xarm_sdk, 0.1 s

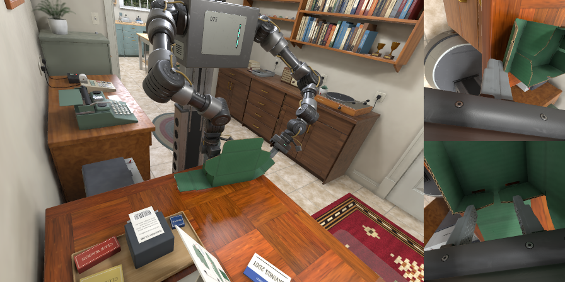R 387 -150 78, 1 0 -100, 99 -13 1, 55. L 434 176 69, -4 -57 -82, -12 -81 57, 0. Base. Camera 1027 -567 668, -72 47 -52, 48 87 13
right.set_servo_cartesian([386.8, -150.3, 77.7, 179.7, 0.0, 82.4])
right.set_gripper_position(424)
left.set_servo_cartesian([433.7, 175.6, 68.5, 145.2, -1.9, -7.1])
left.set_gripper_position(0)
base.move(0.0, 0.0, 0.0)

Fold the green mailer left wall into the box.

right.set_servo_cartesian([388.7, -151.5, 70.4, 180.1, 0.0, 82.4])
right.set_gripper_position(434)
left.set_servo_cartesian([432.8, 163.5, 54.4, 145.6, -5.5, -6.1])
left.set_gripper_position(116)
